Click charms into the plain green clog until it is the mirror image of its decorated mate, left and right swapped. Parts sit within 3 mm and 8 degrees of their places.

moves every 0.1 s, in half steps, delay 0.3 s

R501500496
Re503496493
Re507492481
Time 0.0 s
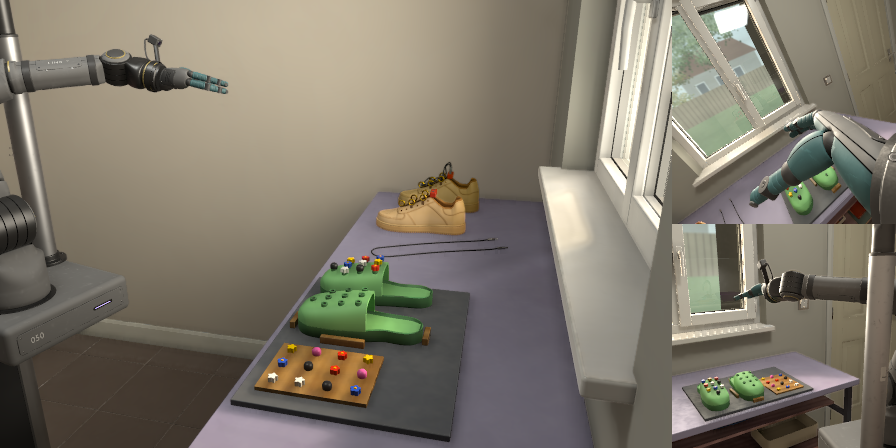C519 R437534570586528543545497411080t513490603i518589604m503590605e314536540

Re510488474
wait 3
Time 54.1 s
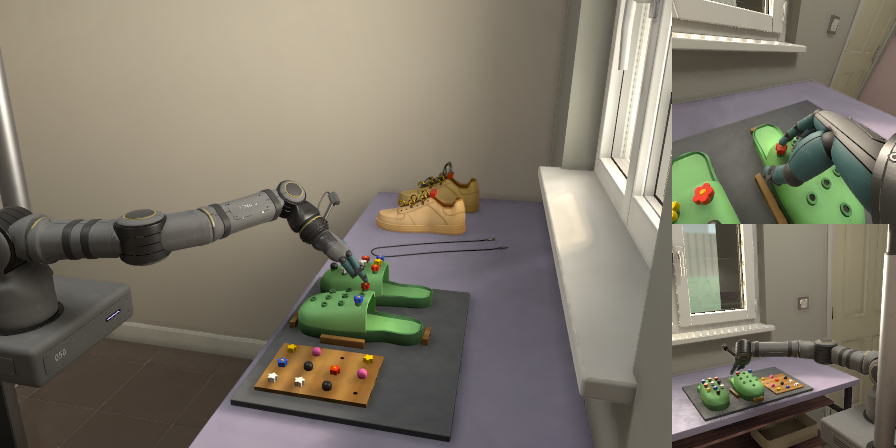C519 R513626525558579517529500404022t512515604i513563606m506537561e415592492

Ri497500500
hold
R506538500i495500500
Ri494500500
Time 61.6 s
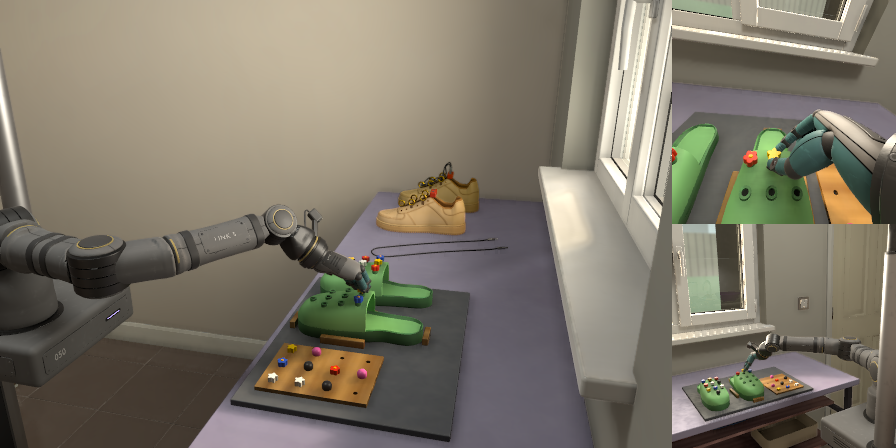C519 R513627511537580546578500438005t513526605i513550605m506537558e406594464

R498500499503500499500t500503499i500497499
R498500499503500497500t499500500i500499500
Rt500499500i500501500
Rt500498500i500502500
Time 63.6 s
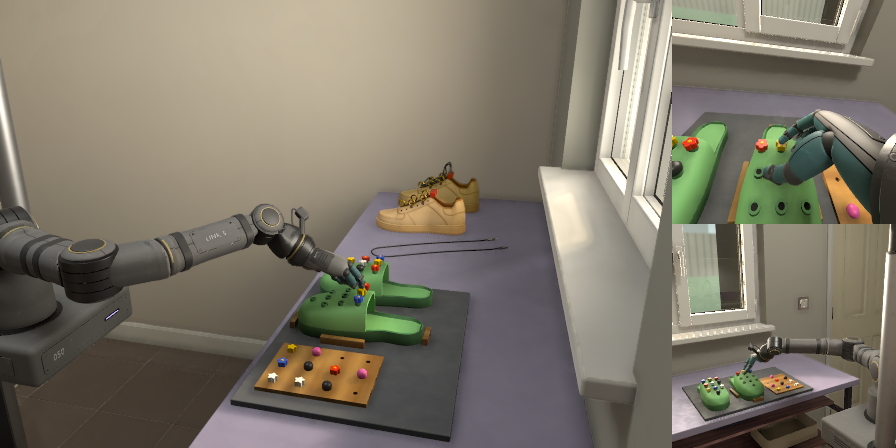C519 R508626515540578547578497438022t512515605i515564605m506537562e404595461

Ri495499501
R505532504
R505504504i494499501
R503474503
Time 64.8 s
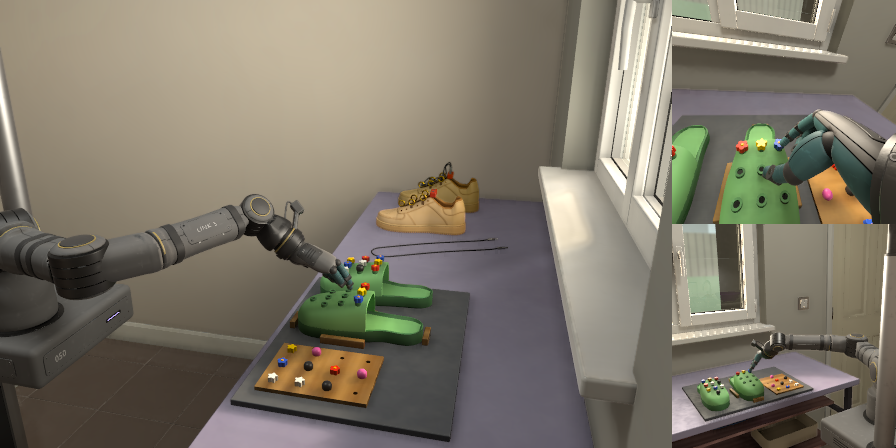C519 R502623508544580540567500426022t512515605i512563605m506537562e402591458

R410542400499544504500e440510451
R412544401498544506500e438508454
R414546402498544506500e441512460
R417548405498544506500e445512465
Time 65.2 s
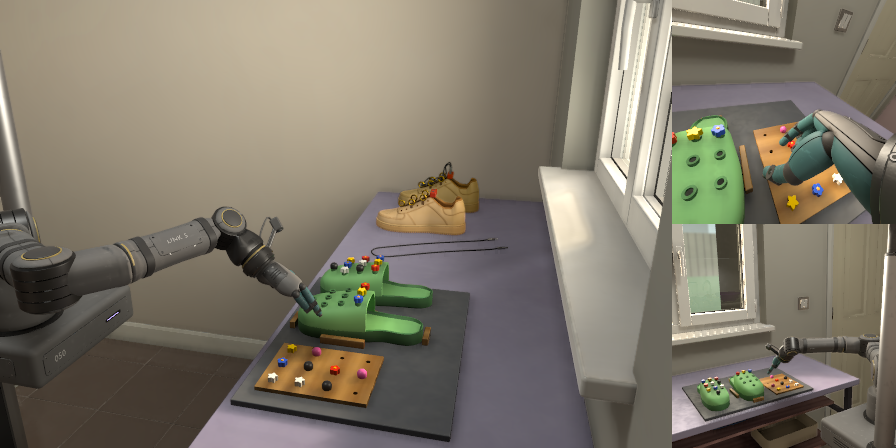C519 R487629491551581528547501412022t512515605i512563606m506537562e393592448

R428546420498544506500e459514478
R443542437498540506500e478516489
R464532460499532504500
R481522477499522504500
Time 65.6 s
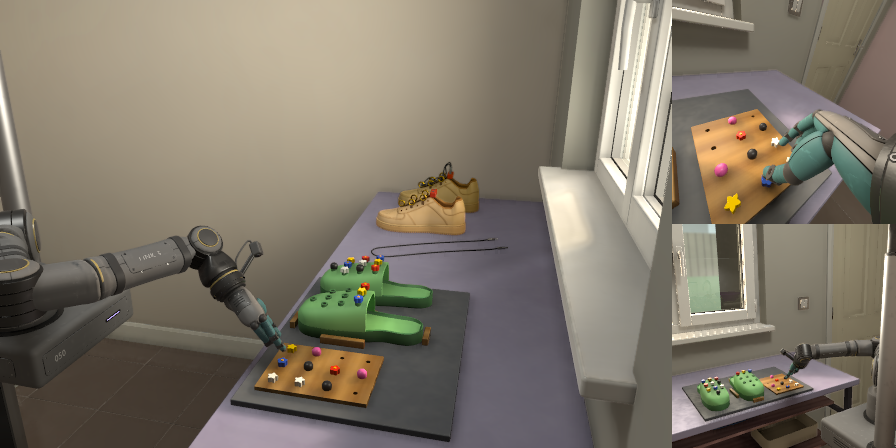C519 R473636474554583514524501403022t512515605i512563606m506537562e383594441

R491514490499512502500
hold
hold
hold
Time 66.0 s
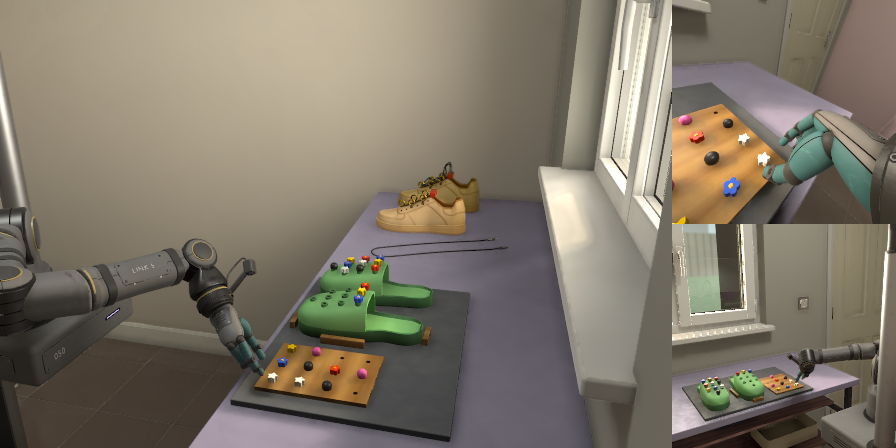C519 R467641467554584503506500400022t512515605i512563606m506537562e380596439

R513510501t500504500i500495500
R525520501t500506500i500493500
R527530502t500507500i500493500
R522532500t500506499i500492499
R511522500t500506500i500492500
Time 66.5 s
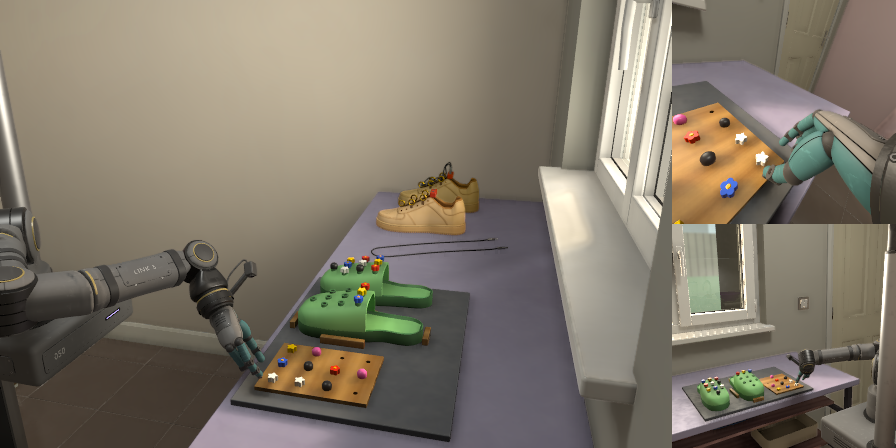C519 R467642467554584503505500400021t512516605i512562606m506537562e380597440

Rt500505500i501493500
Ri501494500
Rt500506499i500498499
Rt500503499i500495499
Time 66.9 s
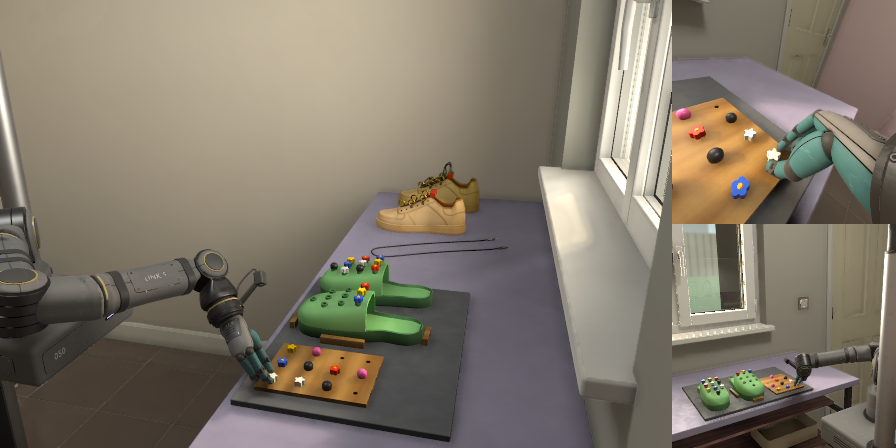C519 R471647467554584503505500400009t512523605i513553606m506537562e383598441

Rt500507498i501491497m500500499
Rt501509497i502488496m500500497
R500498500
R502486501i502490497m500500497
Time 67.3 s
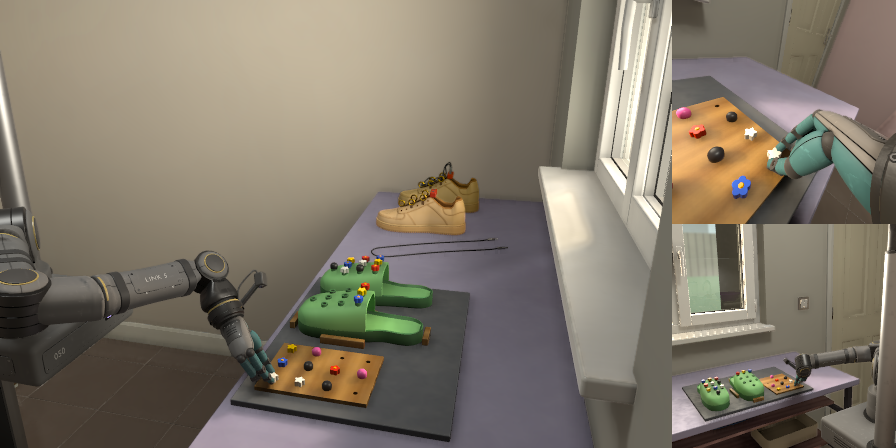C519 R471647467554584503505500400005t513526605i513551606m506537562e384598442

R503468503t501507498i502492497m500500497
R515454521t501505499i501494498
R529446541501500498500m500500497
R545446565i500495499m500500499e559486540
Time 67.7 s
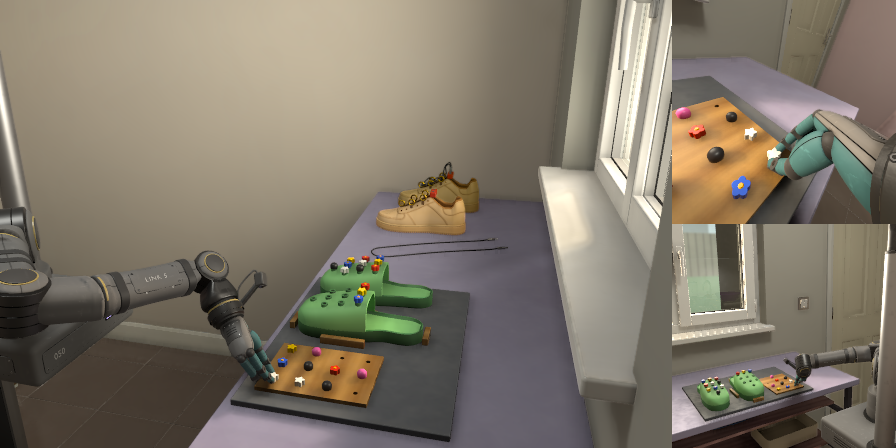C519 R471647467554584503505500400004t513526604i513549606m506537559e384598442

R557446580e572492556
R563450587499500497500
R563454591
R563458591500498496500t500506499i501493498
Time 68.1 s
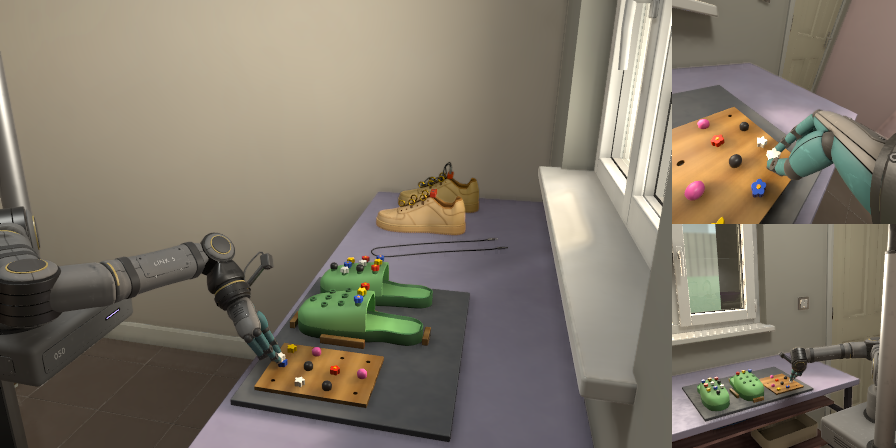C519 R475639473554584503505500400005t513525605i513549606m506537556e389595445

R565462592t500507498i501492497
R567466593t501508498i502491497m500500499e559492592
R567468593501500496500t501509497m500500498
R565476592t501510497i501491497
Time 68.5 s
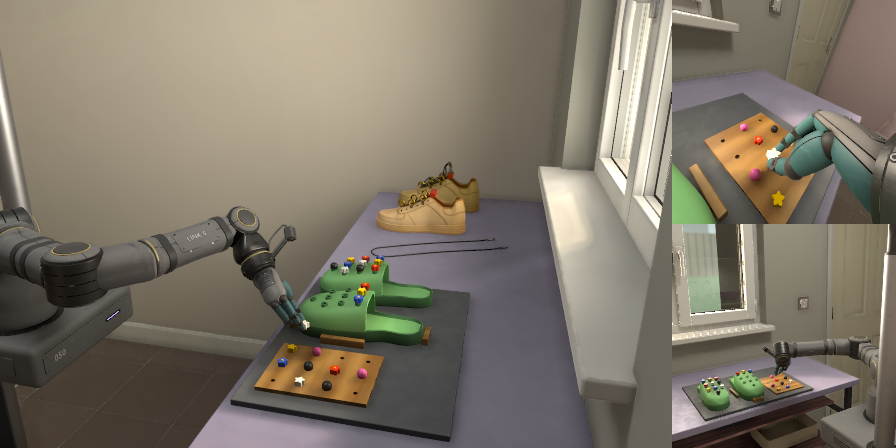C519 R486631488555583502505500400005t513526605i513550606m506537556e401593457

R560484588500500496500i501491497m500500498
R548500570t501509498m500501498
R532510549
R518514524
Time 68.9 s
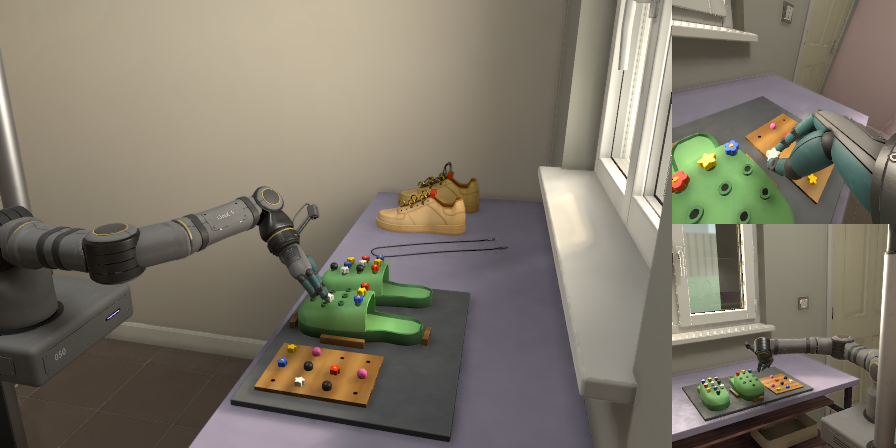C519 R497626504556583503505500400004t513526604i514549606m506537555e411591474

R507510509t501508498i501492498
Rt501505499i501495499m500499501
R501502498501500498500m500499502
Rm500499503
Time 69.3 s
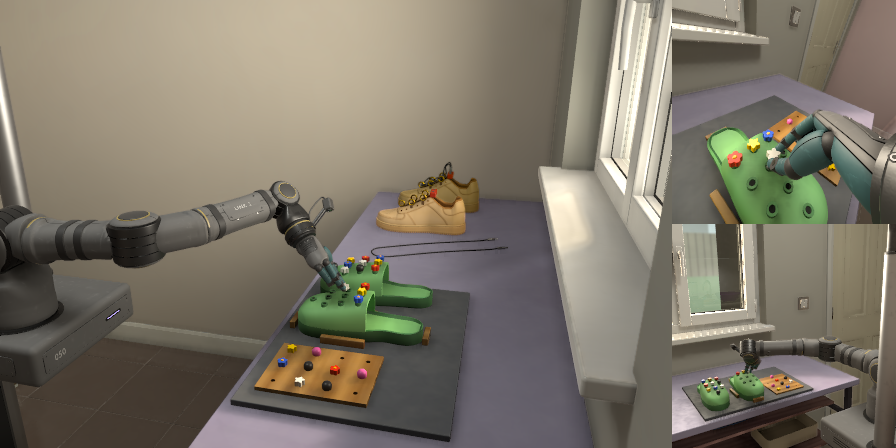C519 R504626514557582503505500400005t513526605i513549606m506538553e414591487

hold
hold
R496500499
R496504499
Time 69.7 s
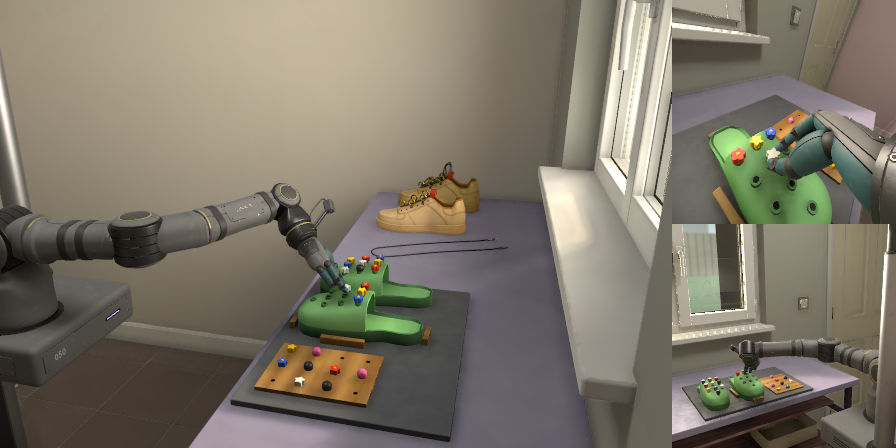C519 R504627514558582503505500400005t513525605i514549606m506537555e414591487

R496508499
R498512499
Re499514497
hold
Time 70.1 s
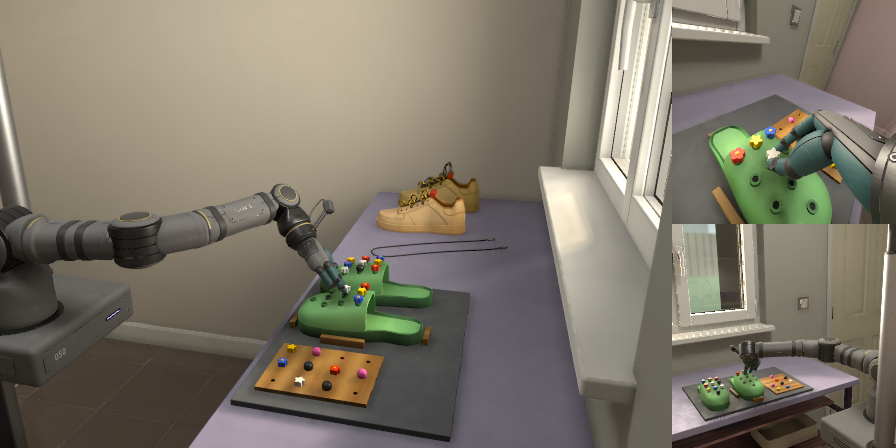C519 R504628514558582503505500400005t513525605i514549606m506537556e414591487

hold
R499500497
hold
hold
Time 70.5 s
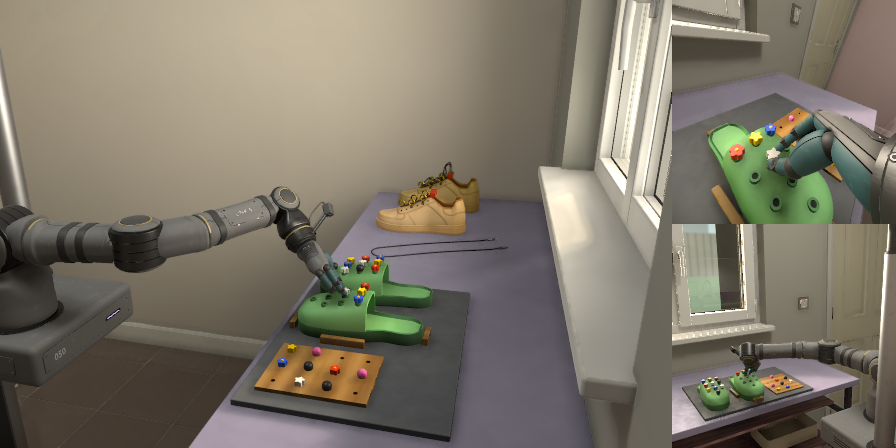C519 R504629514558581503505500400005t513526605i514549606m506537556e414593487

hold
R501500498501500498500t500503499i500497499
R501500498501500496500t499500500i500501500
Rt500499500
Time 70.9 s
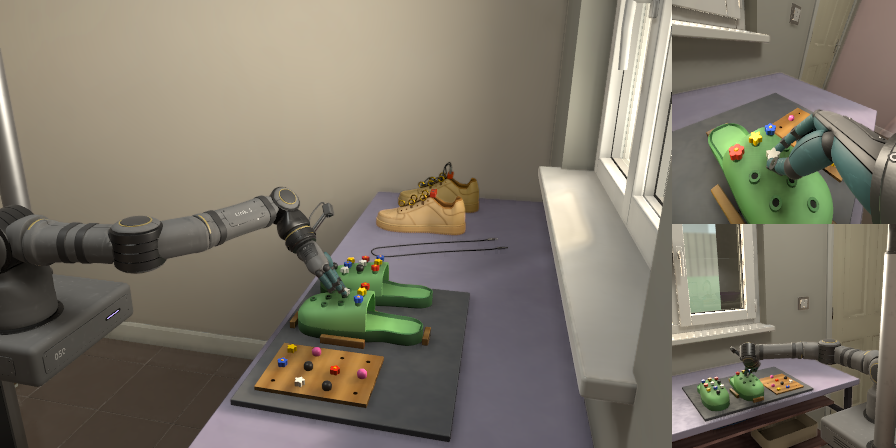C519 R503629514558582503505500400005t513525605i514549606m506537556e414593487

Rt500498500i500502500
R498498499t500498500i500502500
R498496499t500497500i499503500
R499486502t500493500i499509500m500500502
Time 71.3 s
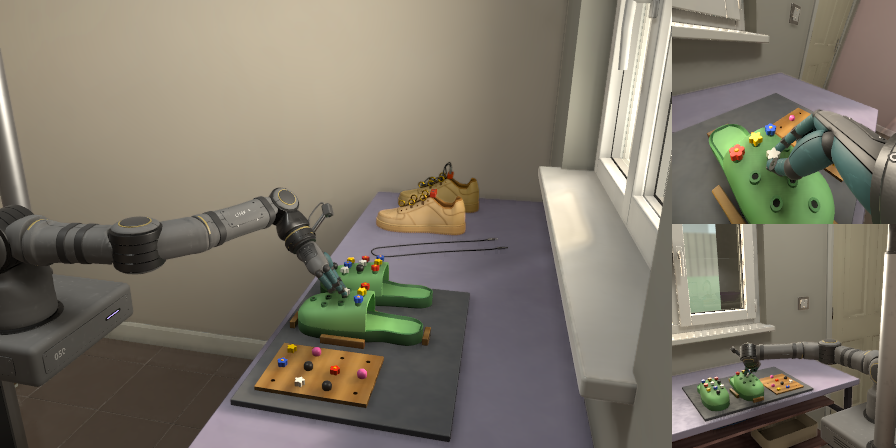C519 R504629514559581503505500400007t513524605i514551606m506537556e414593486

R500476506t500490499i499512499
R502476527t500493499
R502482544t500497499i500505499m500500502
R503498542m500500504
R502510527t500501500
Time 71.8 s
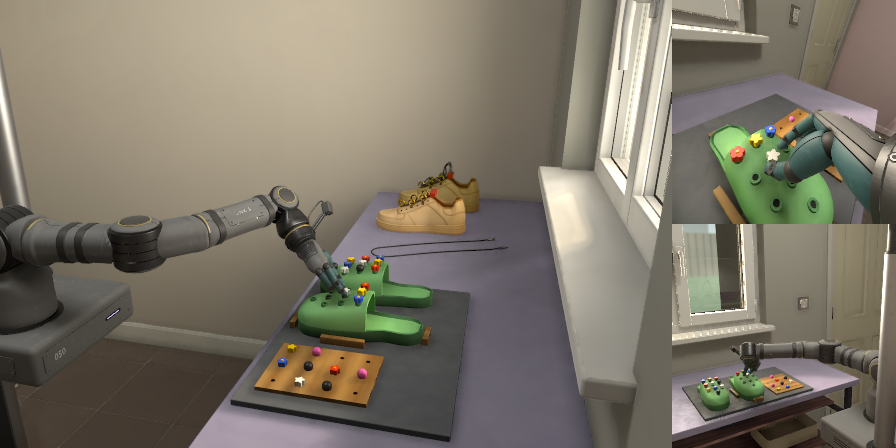C519 R504628515559581503505500400017t513518605i513558606m506537557e414593486

R501522509
R499530502
R498538499
R501544498
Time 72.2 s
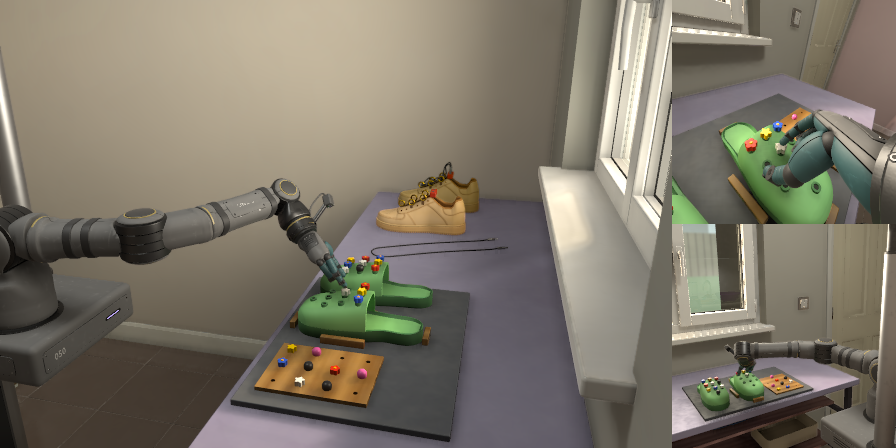C519 R504626521559581503505500400022t513515604i513563605m506537561e415592492

R503542499i498502501
R504540500503498503500
Ri496503502
Ri495504502
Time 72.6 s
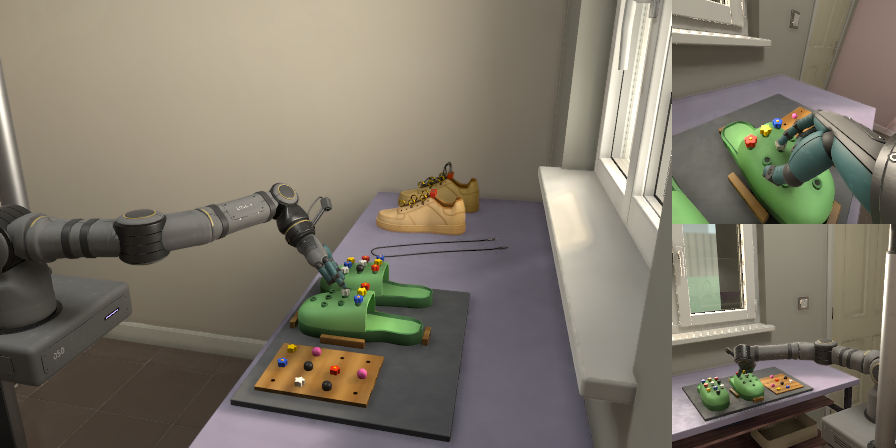C519 R503628521561579502505499400021t513516604i516561604m506537562e415592493

Ri494504502
R508532501i493505502
R508504501
R507474498i492505501e499490497
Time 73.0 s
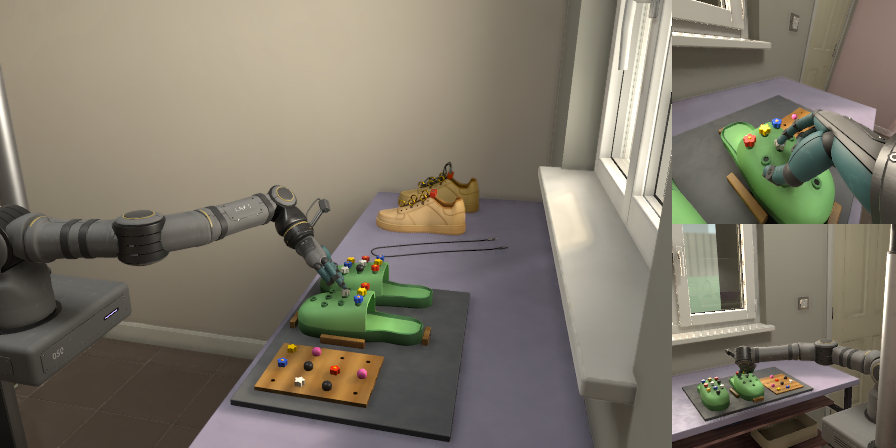C519 R503628521562579501505497400021t513516604i517561605m506537562e415593492

R506464491506492507500i493505500
R501460477505482504500i494504499
R494470450504468501500i500499499
R492486422502460501500i501497499
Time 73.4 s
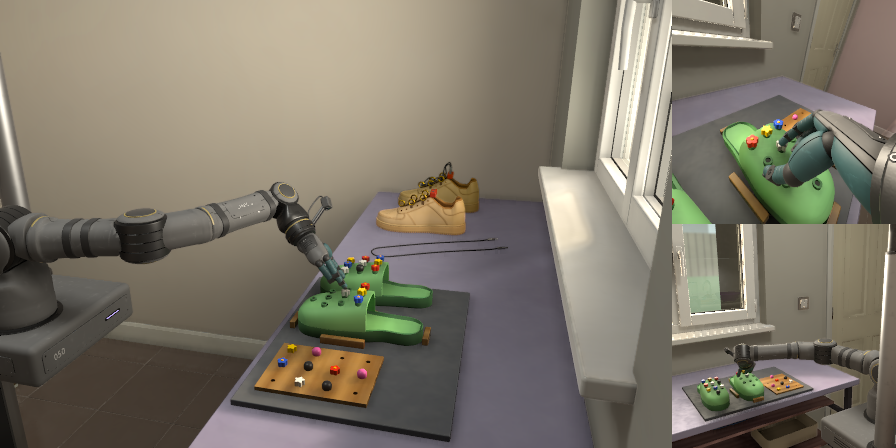C519 R504627522560580502506498400022t513516604i511564607m506537562e415592493

R489502403502454501500i502497499e452502359
R486512398500452500500e440516363
R486522398500452500500
R488526399500452500500
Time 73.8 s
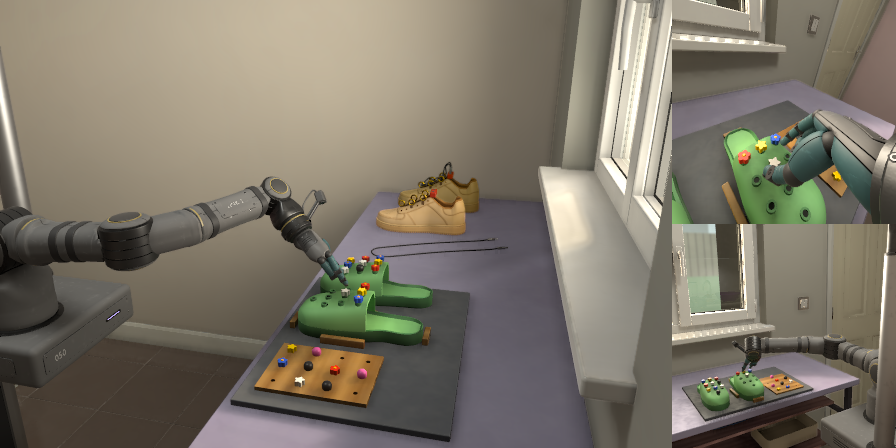C519 R503622514558581514523500403022t513516604i511564606m506537562e413589480

R487532401500454500500
R487534401499454502500
R489536403499454502500e427530433
R490538404501452503500e431532445
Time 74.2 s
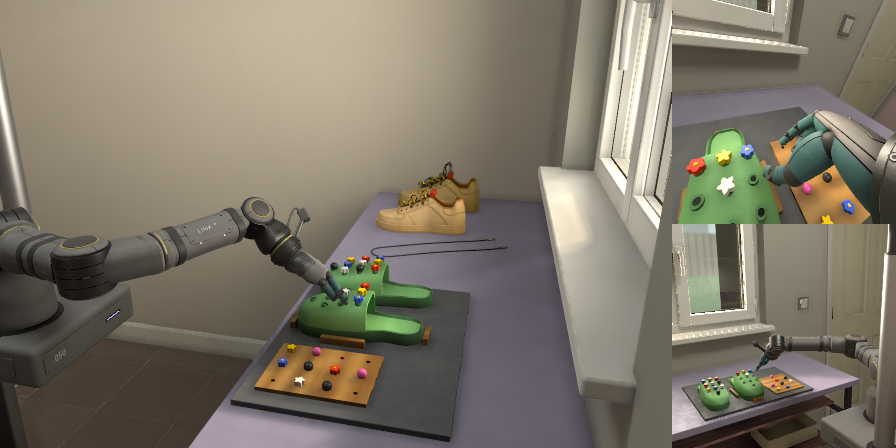C519 R501626497552581529549500413022t513516604i513563605m506537562e403592459

R492542406502452501500
R491546408500452500500
R492546422500452500500
R494542438498454499500
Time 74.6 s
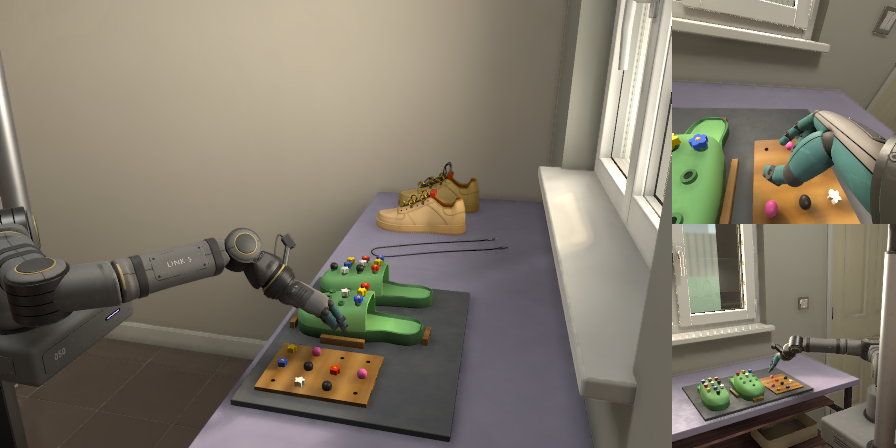C519 R499632482541581542571500430022t513516604i513563605m506537562e390596446

R497532458499464497500
R498524478499476497500
hold
hold
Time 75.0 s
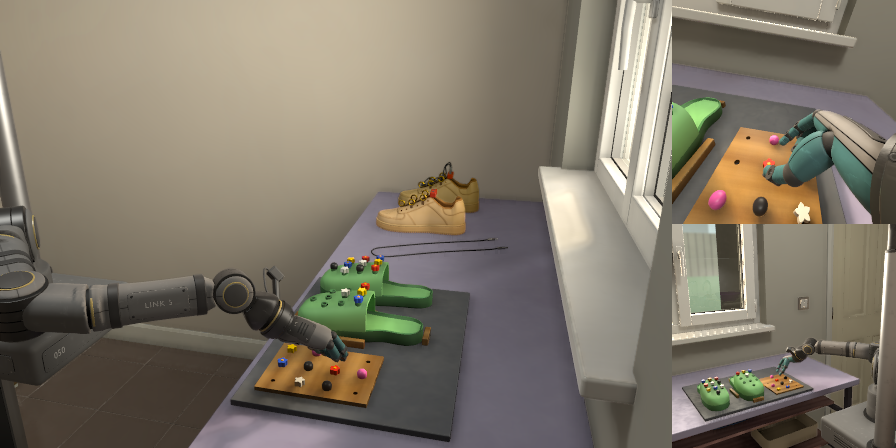C519 R498640469528581551587500451022t513516604i513563605m506537562e384600442

hold
hold
hold
R506510511t500502500i500498500
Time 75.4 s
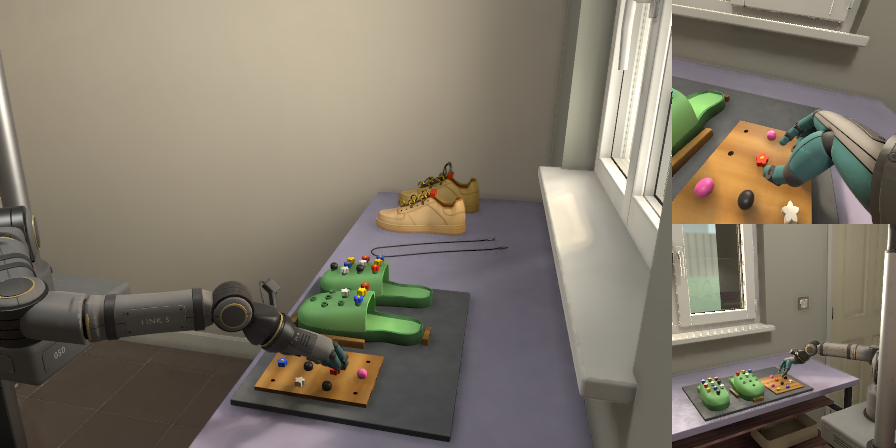C519 R498642467525581553591499458022t513516604i513563605m506537562e383602442

R511522521t500504500i500495500
R514532525
R510532519t500504500i500495500
R507522509t500503500i500495500
Rt500503500
Rt500503500i500495500
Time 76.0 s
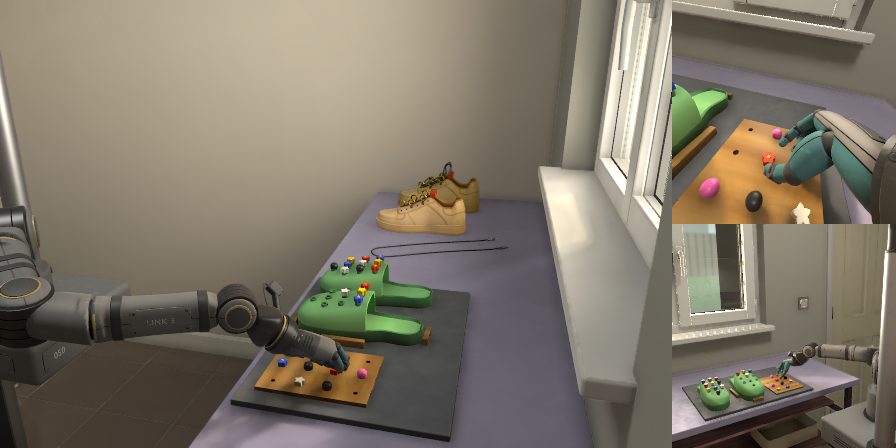C519 R499645470525581553591500458017t513518604i513560605m506537562e385603443

R498500499t500503500i500495500
Rt500504500i500495500
Ri500495500
R500500500t500504500i501495500
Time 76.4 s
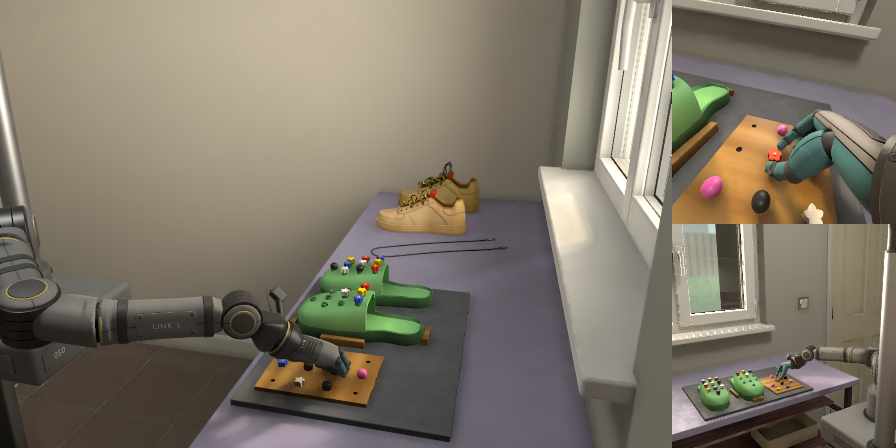C519 R500647471525581553591499458012t513521604i513555605m506537562e386604444

R500498500t499504500i500499500
R500484500t500502500i501496499
R500468504t500506498i501492497m500500499
R502448522500510500500t500505498i501493497m500500497e503472497
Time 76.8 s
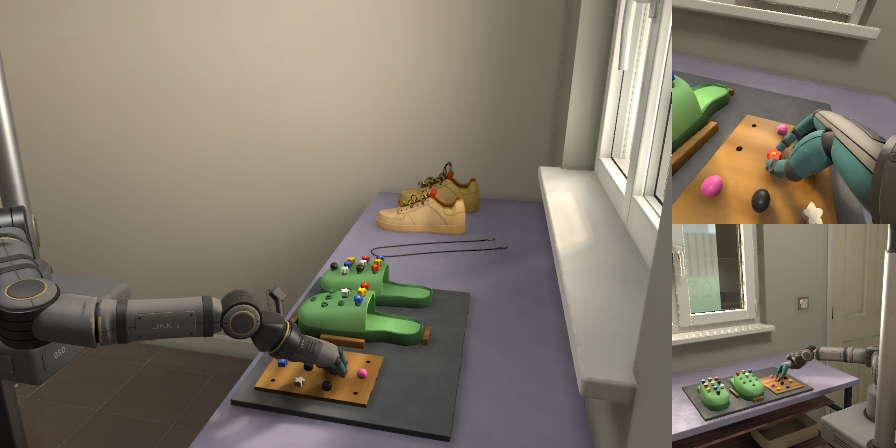C519 R500647471525581553591499458007t513524604i513550606m506537562e386604444

R502436544500522500500i501494499e511458500
R505430571500532500500i501496499m500500497e519456507
R505430590500534500500e531458519
R507436604500534500500t501505499i501495498
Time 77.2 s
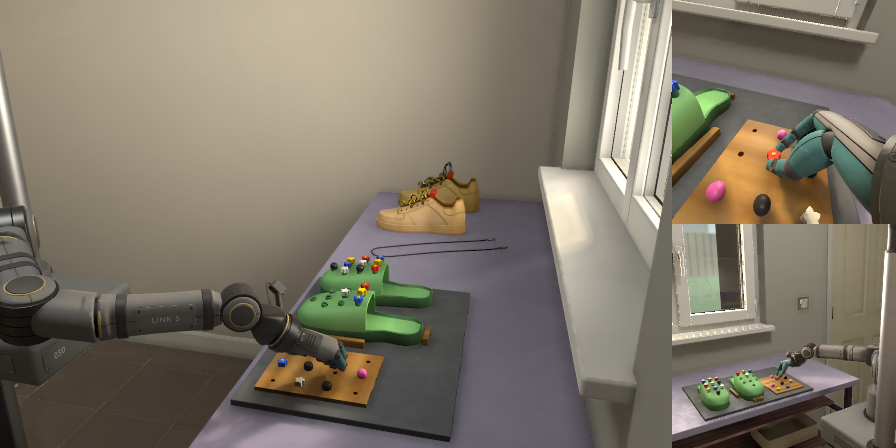C519 R500643472525581553590500457006t513524604i513549605m506537561e386602444

R507440608500534500500
R507452608500536500500
R509464604500536500500
R506486584500532500500
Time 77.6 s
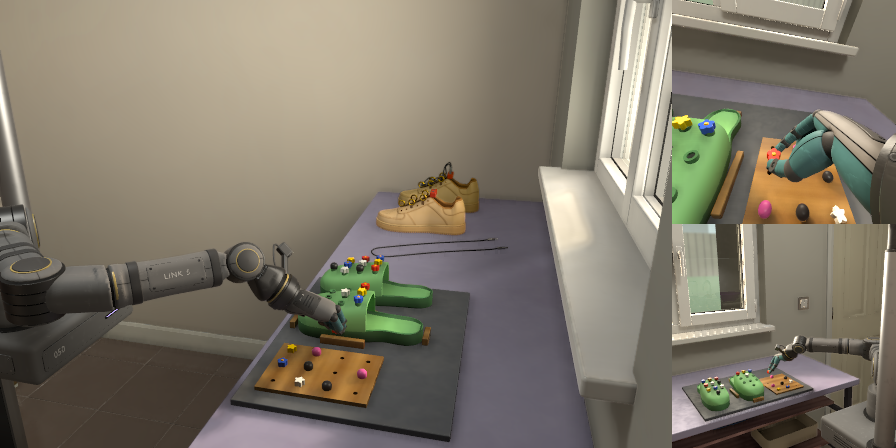C519 R501632485534581547581500441006t513524604i514549606m506537558e390595446

R504504562500528500500
R500512532500520500500
R500510515
R499506502
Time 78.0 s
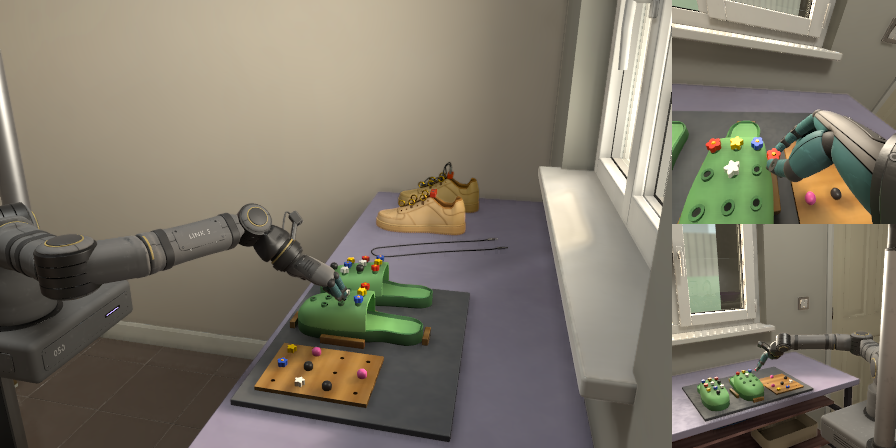C519 R502626503543582539567500426006t513524604i514549605m506537558e400589455

hold
hold
hold
R501502498500508500500
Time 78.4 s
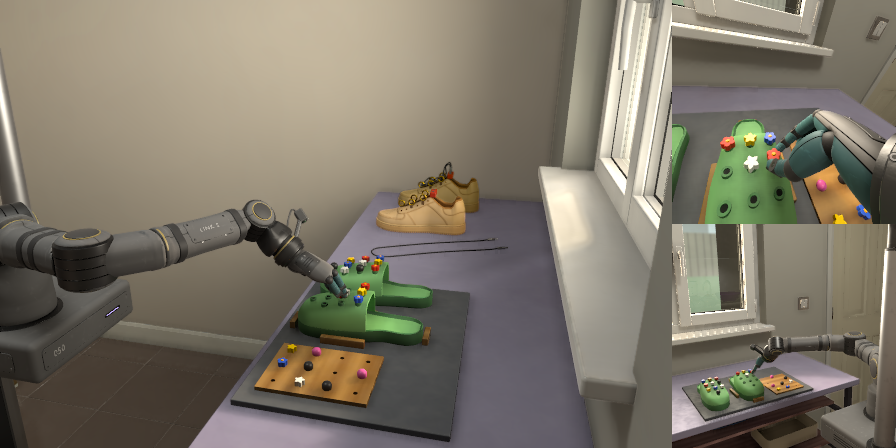C519 R502627507546582535561500420006t513524604i514549605m506537558e403589459

R499504497500514500500
R499510497
R499512497
R499510497
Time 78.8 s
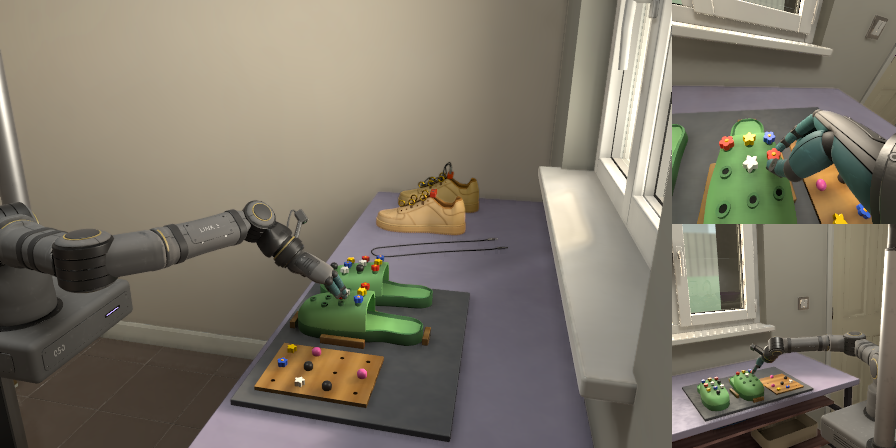C519 R502628507547582534559500419006t513524604i514549605m506537558e403589459

hold
Rt502505499i500495499m500500499
R500500500
hold
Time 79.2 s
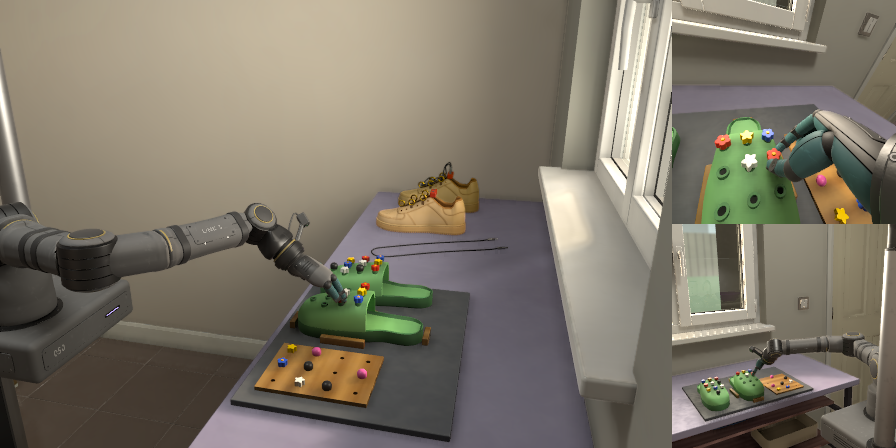C519 R502630506548582532556500417006t513524604i514549605m506537558e404590461

Rt500504499i500496499
R498500499503500499500t500501500i500499500
R498500499503500497500t499499500i500501500
Rt500498500i500501500
